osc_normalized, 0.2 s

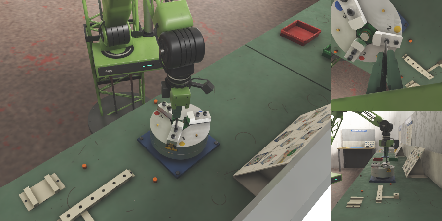R 829 91 200, 0 -1 -100, 99 -13 0, 5. Base. Camera 1393 -103 838, -67 19 -72, 25 97 2

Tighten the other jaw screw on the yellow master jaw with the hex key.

[0.011, 0.003, 0.000, 0.001, 0.000, 0.476, 1.00, 0.000, 0.000, 0.000]
